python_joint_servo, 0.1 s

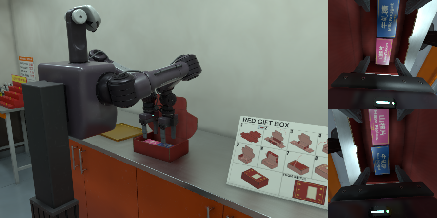R joints 104 17 -118 88 -65 13 69, 513 -71 95, 1 1 -100, 100 3 1, 74. L joints 105 14 -121 87 -63 16 73, 515 56 96, 1 0 -100, -100 1 -1, 74. Torso joints 838. Base. Camera -665 -1021 620, 75 62 -24, 63 -77 -2
right.servo_j([1.808, 0.304, -2.066, 1.541, -1.140, 0.228, 1.206])
right.gripper.move(0.074)
left.servo_j([1.840, 0.236, -2.115, 1.517, -1.097, 0.272, 1.267])
left.gripper.move(0.074)
torso.move(0.838)
base.move(0.000, 0.000, 0.000)

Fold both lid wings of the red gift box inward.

right.servo_j([1.898, 0.405, -2.097, 1.677, -1.064, 0.176, 0.966])
right.gripper.move(0.070)
left.servo_j([1.931, 0.333, -2.144, 1.655, -1.016, 0.212, 1.025])
left.gripper.move(0.070)
torso.move(0.836)
